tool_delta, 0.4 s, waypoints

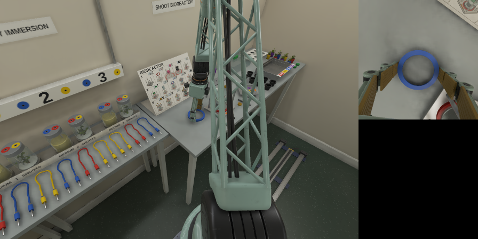R 112 717 802, 0 100 0, 39 0 92, 112. Base. Camera 738, 0 69 72, 100 0 0

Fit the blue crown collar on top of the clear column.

R486514338500500501497 B500500500
